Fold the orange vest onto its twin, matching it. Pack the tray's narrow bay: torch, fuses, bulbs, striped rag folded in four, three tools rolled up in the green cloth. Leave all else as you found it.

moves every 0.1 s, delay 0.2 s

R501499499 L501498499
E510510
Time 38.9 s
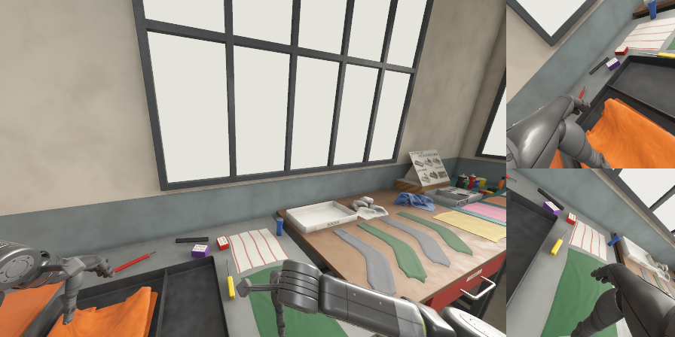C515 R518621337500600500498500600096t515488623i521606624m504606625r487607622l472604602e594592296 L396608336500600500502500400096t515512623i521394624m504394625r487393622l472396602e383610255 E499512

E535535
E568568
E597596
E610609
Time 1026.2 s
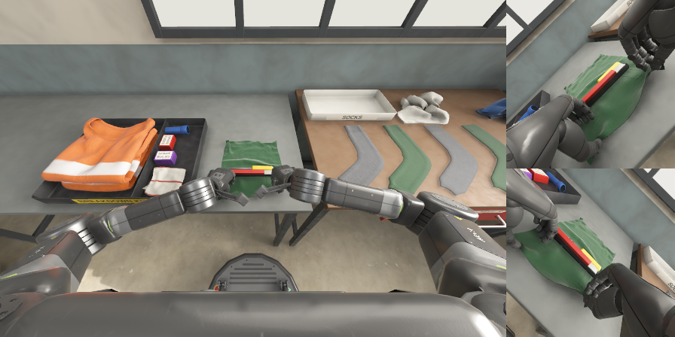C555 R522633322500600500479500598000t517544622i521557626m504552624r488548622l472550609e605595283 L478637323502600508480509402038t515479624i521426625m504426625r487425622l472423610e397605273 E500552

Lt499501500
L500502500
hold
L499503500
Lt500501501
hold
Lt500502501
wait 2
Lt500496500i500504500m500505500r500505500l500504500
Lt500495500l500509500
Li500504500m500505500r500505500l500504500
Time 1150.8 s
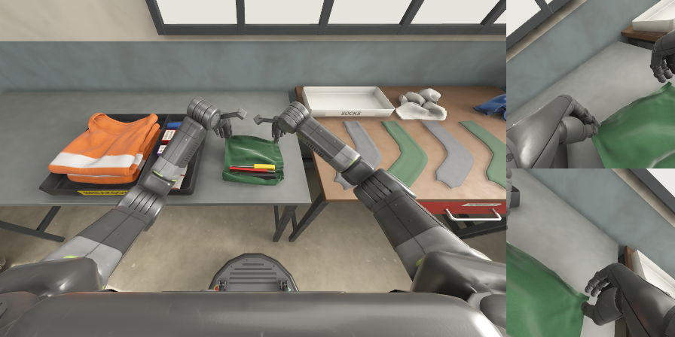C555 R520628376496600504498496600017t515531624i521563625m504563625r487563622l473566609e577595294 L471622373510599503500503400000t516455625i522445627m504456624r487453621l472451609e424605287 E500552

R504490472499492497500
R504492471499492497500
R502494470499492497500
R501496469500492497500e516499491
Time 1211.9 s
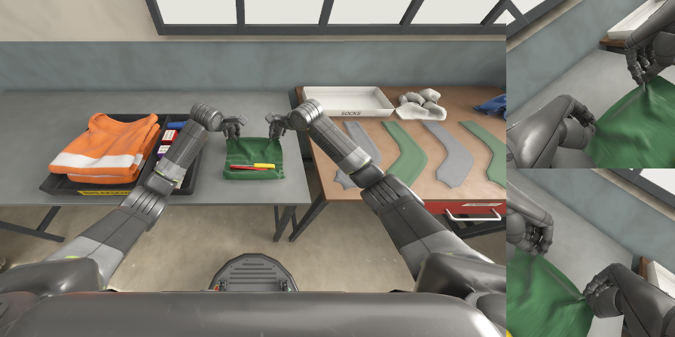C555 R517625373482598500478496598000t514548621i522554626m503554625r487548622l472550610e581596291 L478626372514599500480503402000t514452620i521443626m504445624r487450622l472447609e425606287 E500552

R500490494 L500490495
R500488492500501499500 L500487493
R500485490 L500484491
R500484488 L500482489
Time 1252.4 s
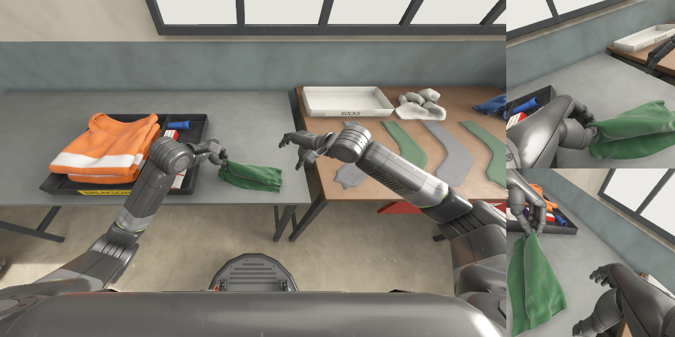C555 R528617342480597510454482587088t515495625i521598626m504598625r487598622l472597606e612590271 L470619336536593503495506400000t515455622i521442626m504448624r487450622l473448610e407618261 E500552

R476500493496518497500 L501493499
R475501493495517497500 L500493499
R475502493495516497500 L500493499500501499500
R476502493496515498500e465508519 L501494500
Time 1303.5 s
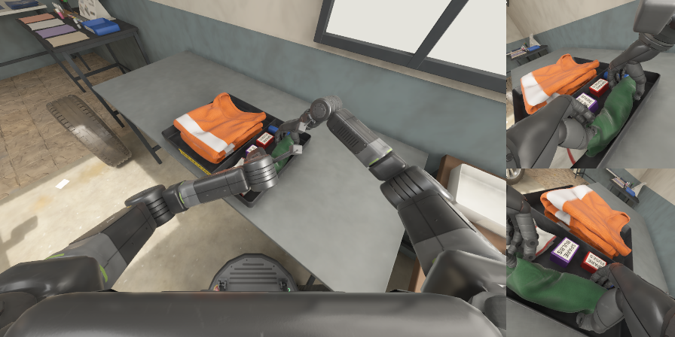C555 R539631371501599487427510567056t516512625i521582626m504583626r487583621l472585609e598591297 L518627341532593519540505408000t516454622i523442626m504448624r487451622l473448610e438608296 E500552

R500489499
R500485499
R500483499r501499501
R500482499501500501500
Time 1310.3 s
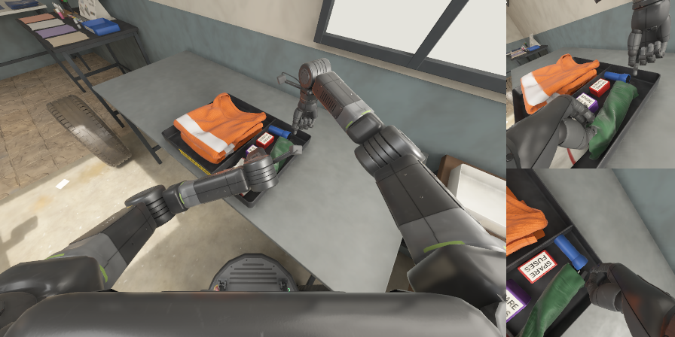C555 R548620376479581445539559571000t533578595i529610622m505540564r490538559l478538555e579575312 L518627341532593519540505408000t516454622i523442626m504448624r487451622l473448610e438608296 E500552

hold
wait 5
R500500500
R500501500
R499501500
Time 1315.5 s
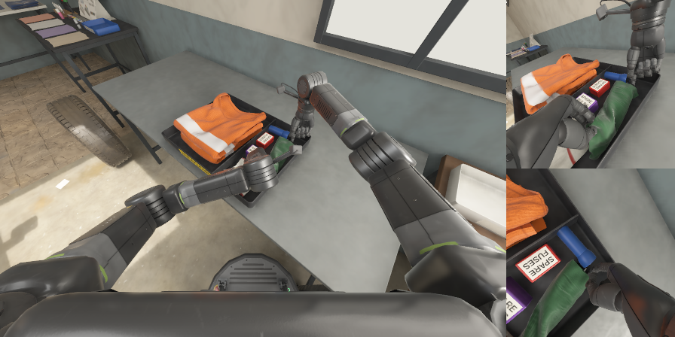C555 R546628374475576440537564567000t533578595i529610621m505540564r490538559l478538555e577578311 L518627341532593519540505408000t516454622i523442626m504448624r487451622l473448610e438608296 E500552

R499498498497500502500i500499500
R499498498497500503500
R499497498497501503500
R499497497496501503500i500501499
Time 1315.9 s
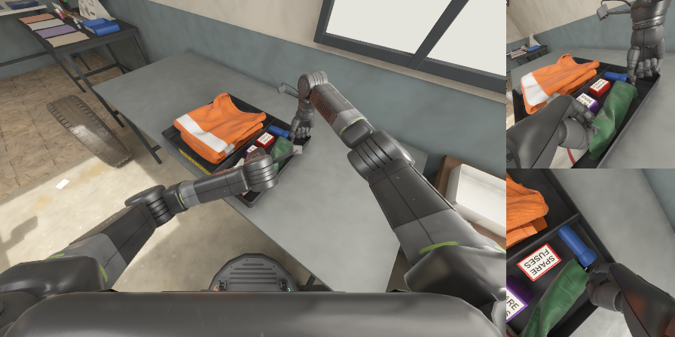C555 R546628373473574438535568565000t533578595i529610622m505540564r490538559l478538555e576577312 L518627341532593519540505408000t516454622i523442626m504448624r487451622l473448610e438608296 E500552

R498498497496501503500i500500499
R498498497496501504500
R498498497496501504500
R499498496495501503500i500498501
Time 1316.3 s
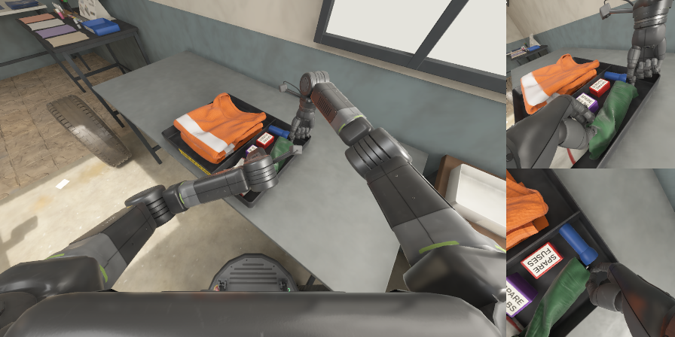C555 R545627372469569434533572561000t533578595i529611620m505540564r490538559l478538555e574576313 L518627341532593519540505408000t516454622i523442626m504448624r487451622l473448610e438608296 E500552

R498498496495502503500
R498498496496502503500
R498498497497501503500
R499498497498501502500
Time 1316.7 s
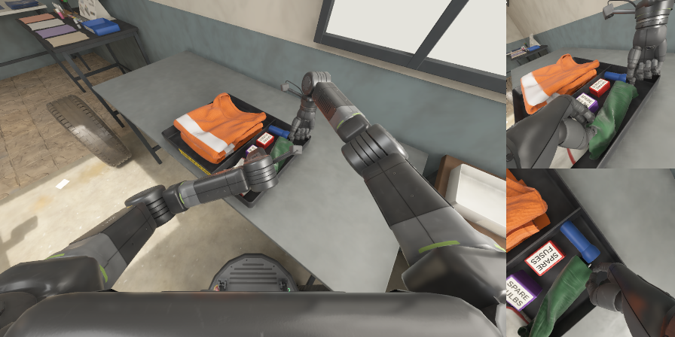C555 R545627371465564431531577556000t533578595i529610621m505540564r490538559l478538555e571574314 L518627341532593519540505408000t516454622i523442626m504448624r487451622l473448610e438608296 E500552

R499498497498501502500
hold
Ri499499501
hold
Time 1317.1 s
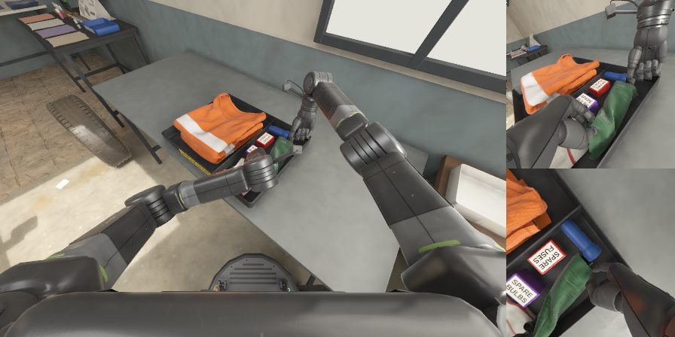C555 R544626371462560430529580553000t533578595i529610621m505540564r490538559l478538555e570574314 L518627341532593519540505408000t516454622i523442626m504448624r487451622l473448610e438608296 E500552

hold
Ri500499501
hold
hold
Ri501500500
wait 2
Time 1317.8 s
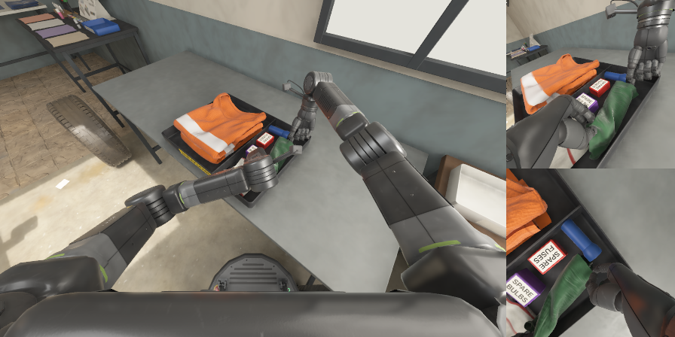C555 R544626371462560430529580553000t533578595i528610622m505540564r490538559l478538555e570573314 L518627341532593519540505408000t516454622i523442626m504448624r487451622l473448610e438608296 E500552

Ri500501499
hold
R500499499i500499500
R500499500501500499500i500499500
R501498501503500498500
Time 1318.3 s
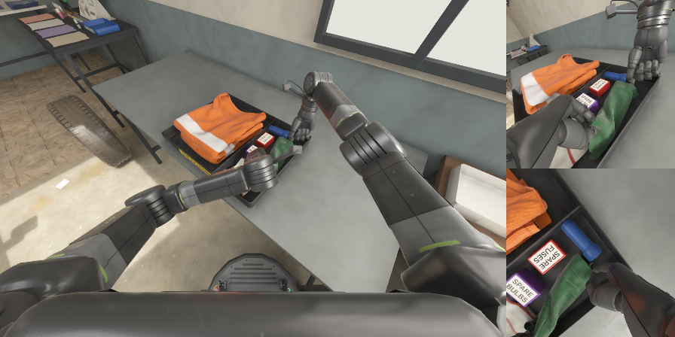C555 R544626371462560430529580553000t533578595i529611621m505540564r490538559l478538555e570573314 L518627341532593519540505408000t516454622i523442626m504448624r487451622l473448610e438608296 E500552

R501498502503500498500
R503499502504500498500
R502498503505500497500
R502499503505501496500
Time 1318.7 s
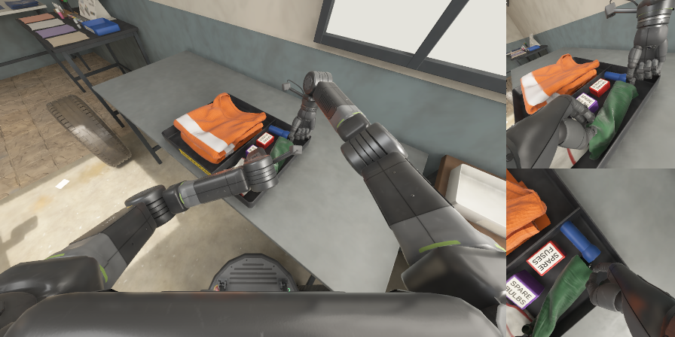C555 R545626372463562431530578555000t533578595i529609621m505540564r490538559l478538555e571574314 L518627341532593519540505408000t516454622i523442626m504448624r487451622l473448610e438608296 E500552

R501499503505502496500
R501499503505503497500
R500499503505504497500
R500499502504504497500
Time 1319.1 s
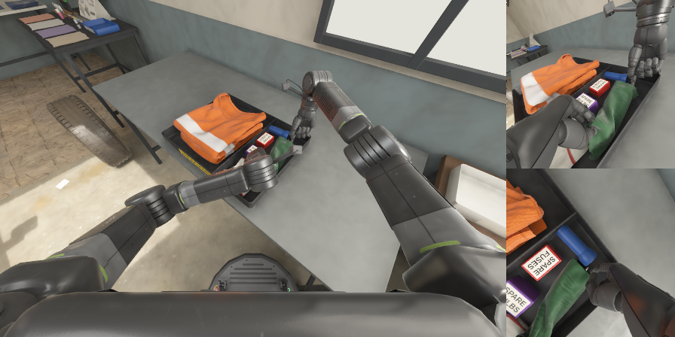C555 R546627374466569436535572560000t533578595i529610621m505540564r490538559l478538555e574576313 L518627341532593519540505408000t516454622i523442626m504448624r487451622l473448610e438608296 E500552

R499500501503503497500
R500499500502502498500
R499499500501502499500
hold
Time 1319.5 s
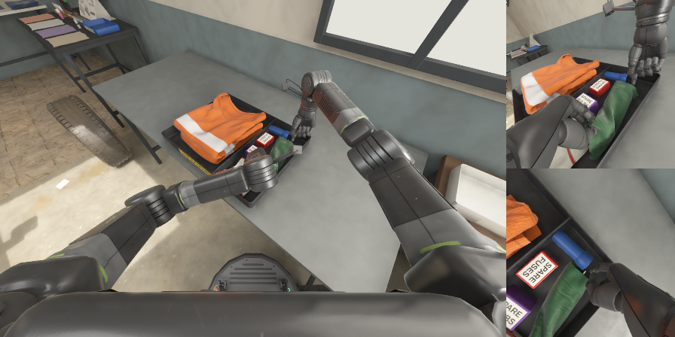C555 R546627375465573441540568561000t533578595i529610621m505540564r490538559l478538555e576577312 L518627341532593519540505408000t516454622i523442626m504448624r487451622l473448610e438608296 E500552

hold
hold
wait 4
R499499499501501501500
R498499500501502501500
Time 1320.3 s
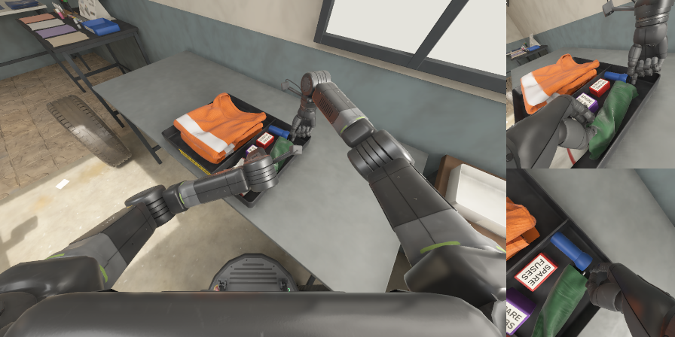C555 R546627375465574443542567561000t533578595i529610621m505540564r490538559l478538555e576577312 L518627341532593519540505408000t516454622i523442626m504448624r487451622l473448610e438608296 E500552

R497499500501503502500
R496498500501504502500
R496499500501504502500
R496499500501504502500e503499500
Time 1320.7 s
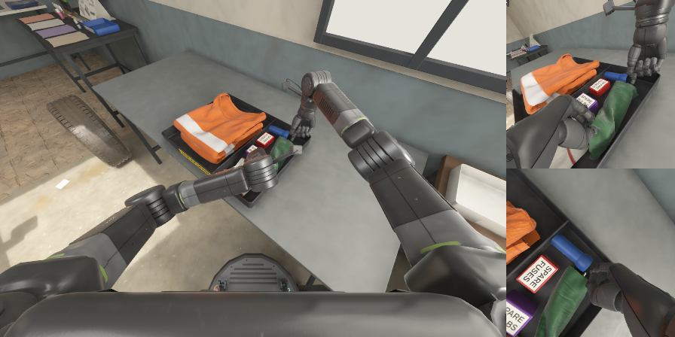C555 R545627376461574445543567560000t533578595i529610621m505540564r490538559l478538555e577578312 L518627341532593519540505408000t516454622i523442626m504448624r487451622l473448610e438608296 E500552

R496499500501504502500
R497499500501504502500
R498499500
R498499500501502501500
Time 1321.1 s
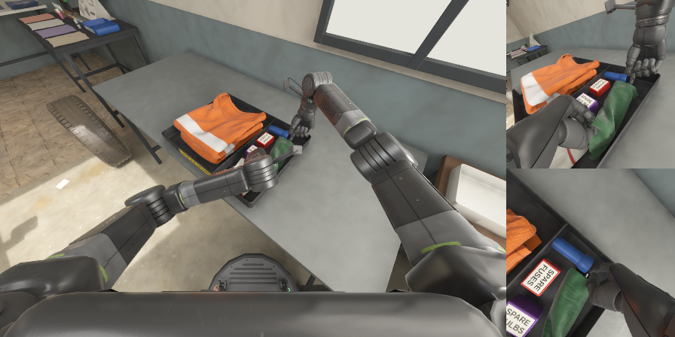C555 R544627376457574448544568559000t533578595i529610621m505540564r490538559l478538555e578578311 L518627341532593519540505408000t516454622i523442626m504448624r487451622l473448610e438608296 E500552

hold
hold
hold
hold
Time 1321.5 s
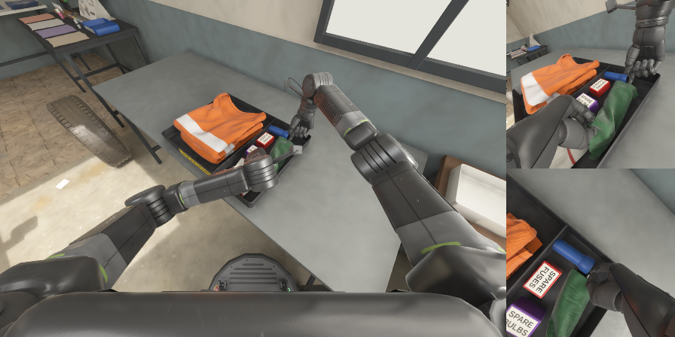C555 R543627377455573449544568559000t533578595i529610621m505540564r490538559l478538555e578579311 L518627341532593519540505408000t516454622i523442626m504448624r487451622l473448610e438608296 E500552

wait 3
R499499499499500500500
R499499498499500501500
R499498497498499501500
R499498497498499502500
R498498497498499502500
R498498497498499502500
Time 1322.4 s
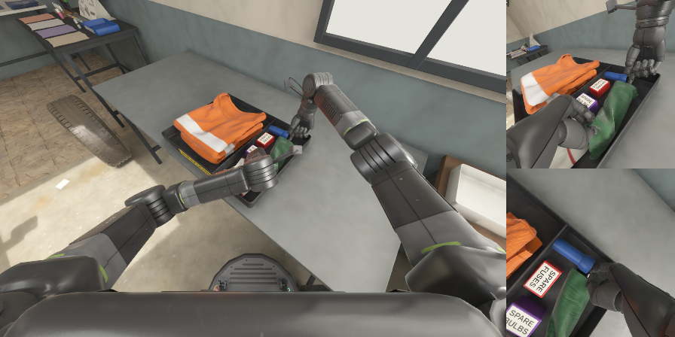C555 R543627376454572448543569557000t533578595i529610621m505540564r490538559l478538555e578578311 L518627341532593519540505408000t516454622i523442626m504448624r487451622l473448610e438608296 E500552

R498498496497499502500
R498498496497499501500
R498499497498499501500
R498499498499499501500
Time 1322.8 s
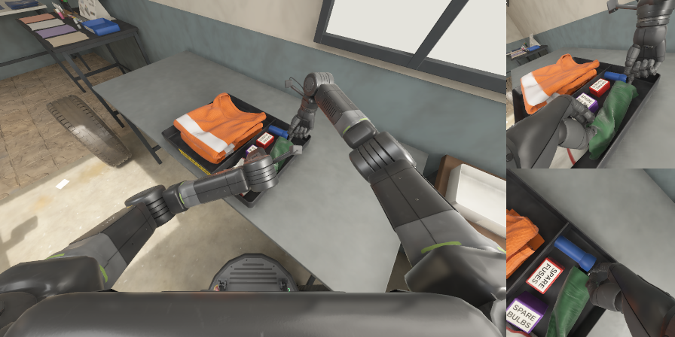C555 R542627376453569445541572556000t533578595i529610621m505540564r490538559l478538555e577578312 L518627341532593519540505408000t516454622i523442626m504448624r487451622l473448610e438608296 E500552

R499498498499499501500
hold
hold
R499499498
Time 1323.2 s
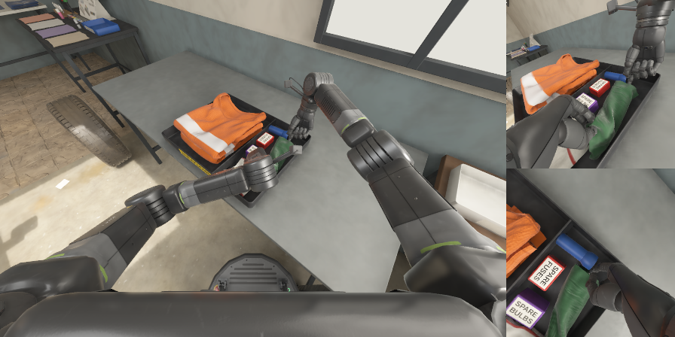C555 R542627375453567443539574555000t533578595i529610621m505540564r490538559l478538555e576577312 L518627341532593519540505408000t516454622i523442626m504448624r487451622l473448610e438608296 E500552

hold
hold
hold
R500499499499500500500
hold
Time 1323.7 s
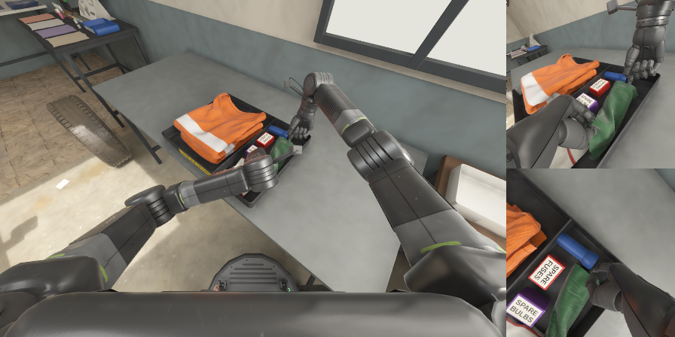C555 R542627375453567443539574555000t533578595i529610621m505540564r490538559l478538555e576577312 L518627341532593519540505408000t516454622i523442626m504448624r487451622l473448610e438608296 E500552

R499498498499499501500
R498498497498498502500
R498498496497498502500
R498498496496497502500
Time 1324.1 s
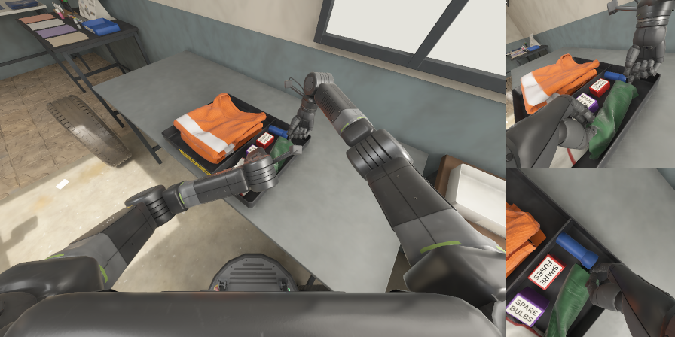C555 R542627375453566442538575554000t533578595i529610621m505540564r490538559l478538555e575577312 L518627341532593519540505408000t516454622i523442626m504448624r487451622l473448610e438608296 E500552

R499499496496497502500
R499499496496498502500
R498498497497498501500
R499498497498498501500
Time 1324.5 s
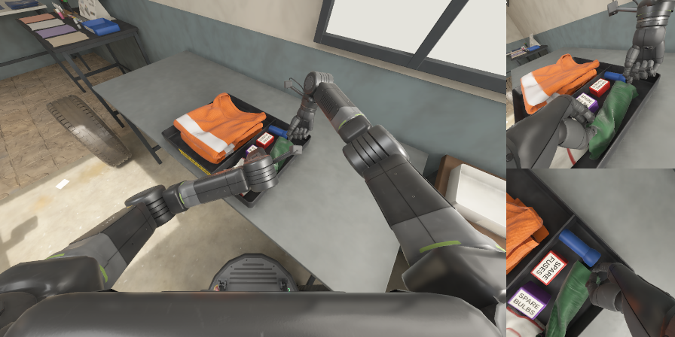C555 R542627373453561436534579551000t533578595i529610621m505540564r490538559l478538555e571574314 L518627341532593519540505408000t516454622i523442626m504448624r487451622l473448610e438608296 E500552

hold
hold
hold
hold
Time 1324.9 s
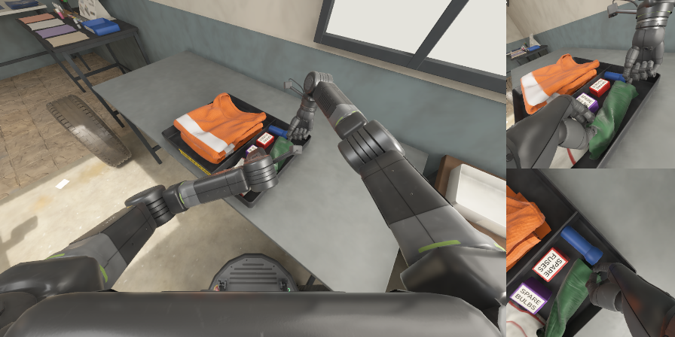C555 R541626373453559434532581549000t533578595i529610621m505540564r490538559l478538555e569573314 L518627341532593519540505408000t516454622i523442626m504448624r487451622l473448610e438608296 E500552

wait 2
R500498499
R501498501501500499500
R502498502502500498500
R504498502503500498500
R506497503503500498500
R507496503503500498500
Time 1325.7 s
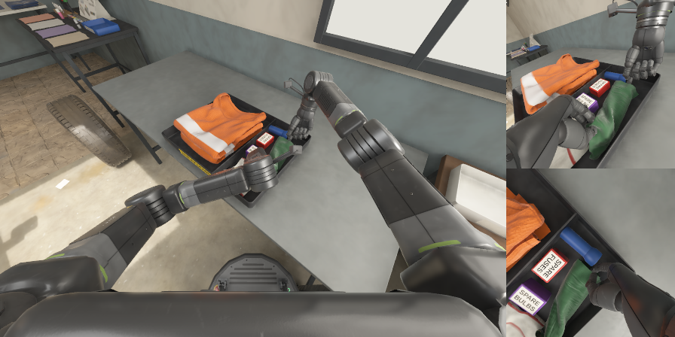C555 R542626374454560434533580550000t533578595i529610621m505540564r490538559l478538555e568572315 L518627341532593519540505408000t516454622i523442626m504448624r487451622l473448610e438608296 E500552

R506493503
R505492502502499499500
R505491501
R505491500501499500500
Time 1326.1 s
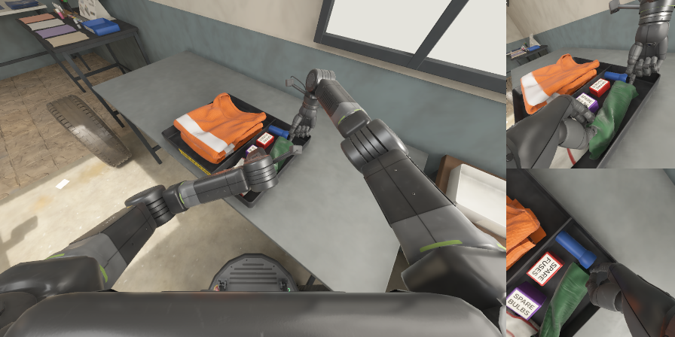C555 R545625375455563437534577553000t533578595i529610621m505540564r490538559l478538555e570571315 L518627341532593519540505408000t516454622i523442626m504448624r487451622l473448610e438608296 E500552

R504490500500499500500
R503489500500499500500
R503489499500499500500
R503490499499499500500
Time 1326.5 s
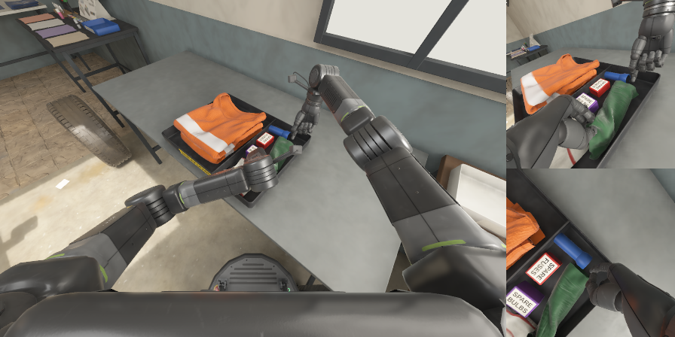C555 R547622376457564437534577554000t533578595i529610621m505540564r490538559l478538555e570569315 L518627341532593519540505408000t516454622i523442626m504448624r487451622l473448610e438608296 E500552

R503490499499499501500
R502489499499499501500
R501490498
R500491498499500500500
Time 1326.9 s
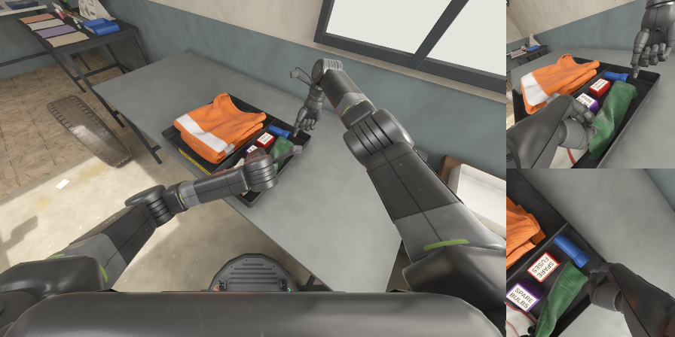C555 R548618377457563435533577554000t533578595i529610621m505540564r490538559l478538555e569566316 L518627341532593519540505408000t516454622i523442626m504448624r487451622l473448610e438608296 E500552

R501493498499500500500
R500495498499499501500
hold
R499498498500500500500
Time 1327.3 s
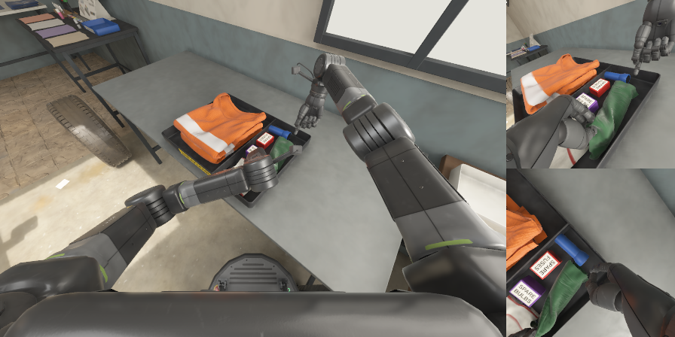C555 R549615377457562434532579553000t533578595i529610621m505540564r490538559l478538555e567562316 L518627341532593519540505408000t516454622i523442626m504448624r487451622l473448610e438608296 E500552

hold
hold
hold
hold
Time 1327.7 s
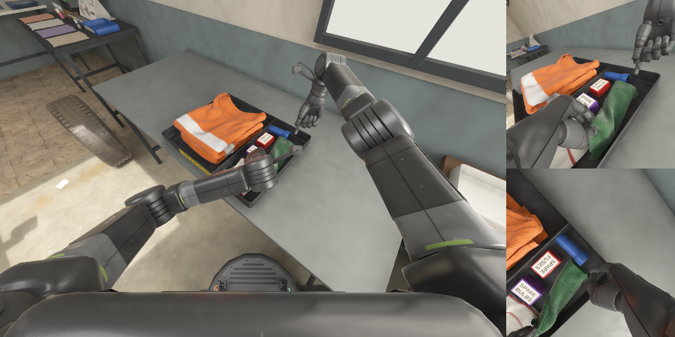C555 R549615376457561434531579553000t533578595i529610621m505540564r490538559l478538555e567562316 L518627341532593519540505408000t516454622i523442626m504448624r487451622l473448610e438608296 E500552

hold
R499499497
hold
R500499497
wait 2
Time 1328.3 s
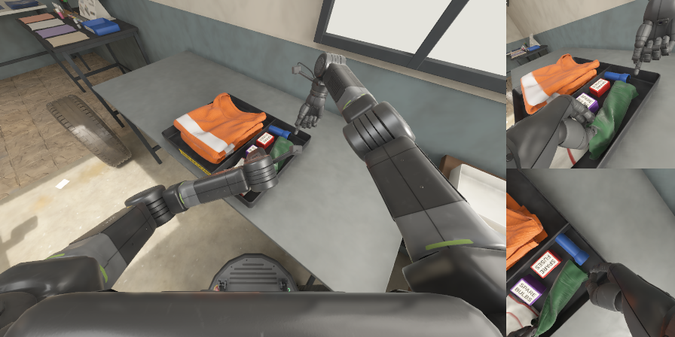C555 R549615376457562434531579553000t533578595i529610621m505540564r490538559l478538555e568563316 L518627341532593519540505408000t516454622i523442626m504448624r487451622l473448610e438608296 E500552

hold
R500496498501498499500 L499499499
R501494497503496499500 L499500499
R502491495505493498500 L499501499
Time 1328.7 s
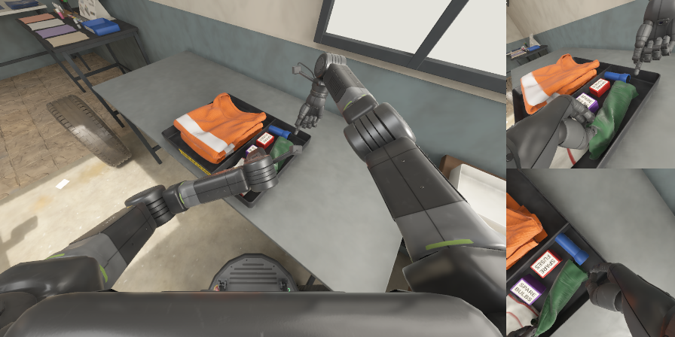C555 R549615376457562434531579553000t533578595i529610621m505540564r490538559l478538555e569564316 L518627341532593519540505408000t516454622i523442626m504448624r487451622l473448610e438608296 E500552

R503489493507491497500 L498502499
R504487492509489496500 L498502500
R505486490511488496500 L497503500
R506486489511486497500 L498503500
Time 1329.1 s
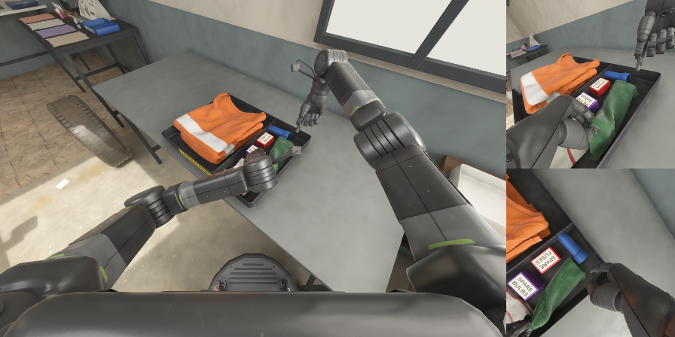C555 R551611374468569436528572564000t533578595i529610621m505540564r490538559l478538555e578569314 L517628341532593519540505408000t516454622i523442626m504448624r487451622l473448610e438609295 E500552

R507486489512486497500 L498503500
R507487488512486498500e529505488 L498503500
R507489487512486499500 L497504499
R507490485512486499500 L497504499
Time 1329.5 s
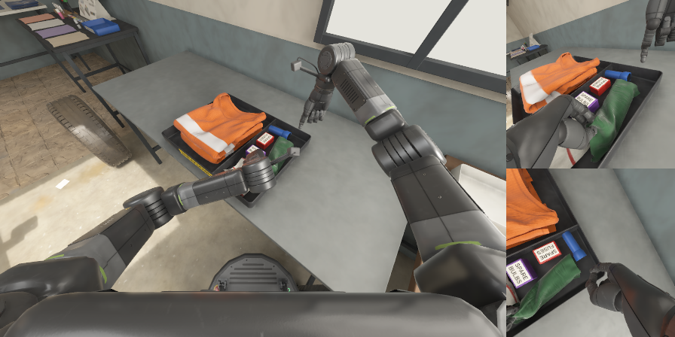C555 R554607371483581444517559579000t533578595i529610621m505540564r490538559l478538555e590573309 L517630342532593519540505408000t516454622i523442626m504448624r487451622l473448610e437609295 E500552

R506490484513486500500 L497503499
R506491483513487501500 L498502500
R506491481512487501500 L498502499
R505492480512487502500 L498502499
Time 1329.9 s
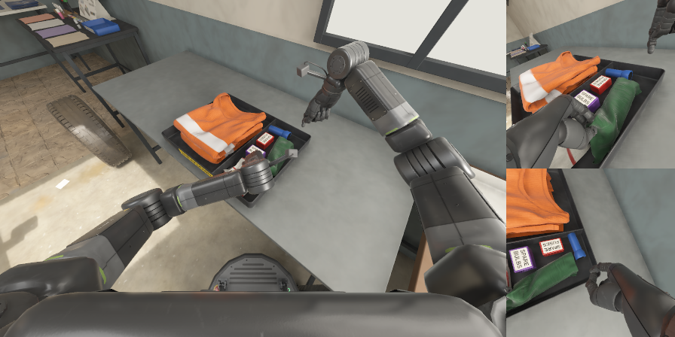C555 R557604366492589455503546589000t533578595i529610621m505540564r490538559l478538555e599575304 L516631342532593519540505408000t516454622i523442626m504448624r487451622l473448610e436610294 E500552

R505493479512487502500 L498502499
R504495480511488503500 L498502500
R504495483509490503500 L498502500
R503497487506493502500
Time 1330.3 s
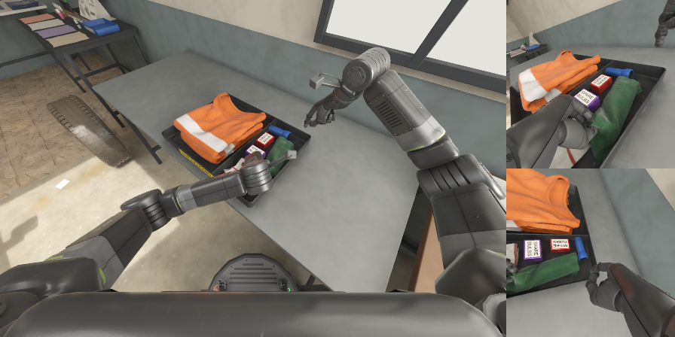C555 R560602359497595470486530594000t533578595i529610621m505540564r490538559l478538555e609578296 L516632342532593519540505408000t516454622i523442626m504448624r487451622l473448610e435610294 E500552

R502497490504495501500 L498500499
R500498494502497501500
hold
R499499499
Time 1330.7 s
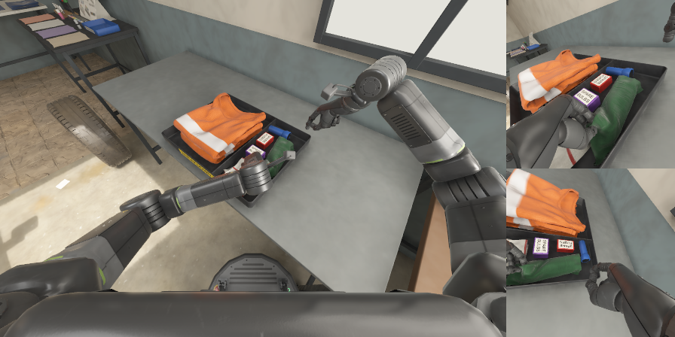C555 R561601355497597477476521595000t533578595i529610621m505540564r490538559l478538555e616580289 L515633342532593519540505408000t516454622i523442626m504448624r487451622l473448610e435610294 E500552

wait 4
R499499500
hold
hold
hold
Lt505468480i497524489m501508496r500498500l499499500
Lt502486492i498512494m501500498r500492500l499493500
Lt500508501i499498499m500490501r500485501l499488500
